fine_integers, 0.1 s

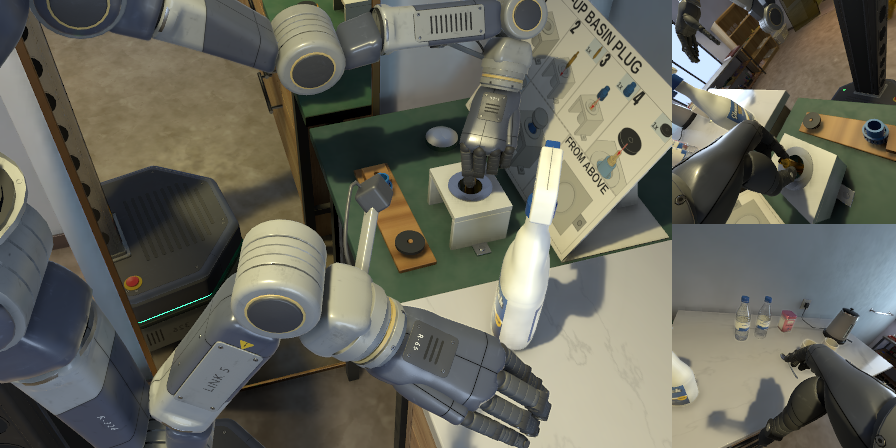R 473 -214 270, 29 23 -93, 86 -49 14, 96, tips 15 -12 123, 21 106 124, 4 106 125, -13 107 122, -28 104 102. L 570 233 99, 0 -1 -100, 39 92 -1, 2, tips 18 -35 124, 16 -59 125, 7 -45 63, -10 -43 56, -22 -42 50. Base. Camera 349 -560 866, 1 68 -73, 100 -5 -4
47341,-21386,27030,-26019,-15636,-5737,9600,1497,-1208,12305,2111,10565,12424,396,10632,12532,-1253,10669,12163,-2814,10436,10223,56980,23300,9916,6309,30705,-138,209,1753,-3501,12391,1568,-5945,12529,666,-4475,6255,-1006,-4308,5554,-2203,-4209,5041,0,0,0

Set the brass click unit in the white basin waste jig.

47388,-21382,27017,-26008,-15624,-5740,9600,1492,-1200,12307,2112,10562,12425,393,10631,12533,-1256,10666,12164,-2816,10434,10224,56985,23323,9832,6590,30704,34,0,1753,-3801,12291,1668,-5545,12429,662,-4481,6254,-1019,-4334,5544,-2166,-4210,5034,3,2,0
